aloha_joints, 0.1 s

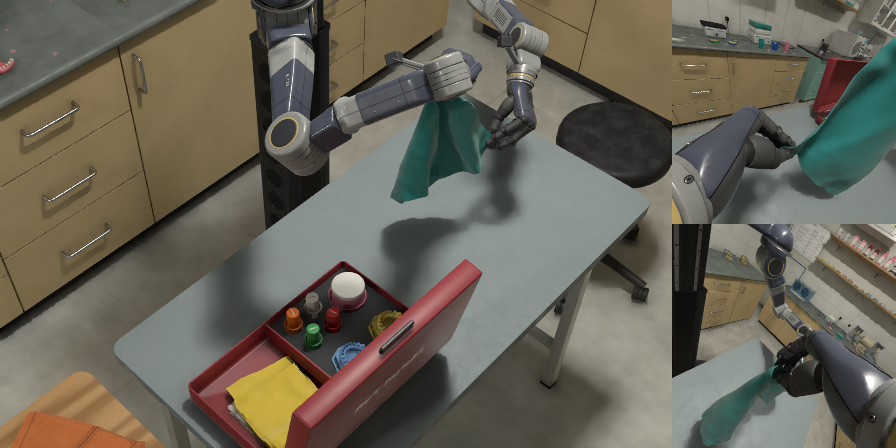R joints 39 81 -56 81 128 -104 -52, 402 -111 1211, -21 19 -96, -35 90 25, 0, tips 16 43 122, 24 57 125, 6 55 124, -10 43 56, -22 42 51. L joints 62 44 -88 105 74 -49 30, 448 23 1018, -21 -74 -64, -96 28 -2, 0, tips 15 -40 125, 24 -49 125, 6 -48 126, -10 -42 56, -22 -42 51. Torso joints 655. Base. Camera 1168 -1267 2353, -45 50 -74, 74 67 0
[1.087, 0.760, -1.528, 1.837, 1.291, -0.850, 0.515, 0.00, 0.015, -0.040, 0.125, 0.024, -0.049, 0.125, 0.006, -0.048, 0.126, -0.010, -0.042, 0.056, -0.022, -0.042, 0.051, 0.674, 1.415, -0.969, 1.417, 2.226, -1.819, -0.901, 0.00, 0.016, 0.043, 0.122, 0.024, 0.057, 0.125, 0.006, 0.055, 0.124, -0.010, 0.043, 0.056, -0.022, 0.042, 0.051, 0.655, 0.000, 0.000, 0.000]

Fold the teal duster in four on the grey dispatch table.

[1.084, 0.868, -1.493, 1.902, 1.230, -0.899, 0.606, 0.00, 0.017, -0.065, 0.115, 0.020, -0.038, 0.120, 0.005, -0.036, 0.119, -0.010, -0.043, 0.056, -0.021, -0.041, 0.052, 0.665, 1.427, -0.967, 1.384, 2.197, -1.818, -0.926, 0.00, 0.018, 0.057, 0.116, 0.022, 0.047, 0.121, 0.006, 0.047, 0.120, -0.011, 0.042, 0.056, -0.021, 0.041, 0.052, 0.654, 0.000, 0.000, 0.000]
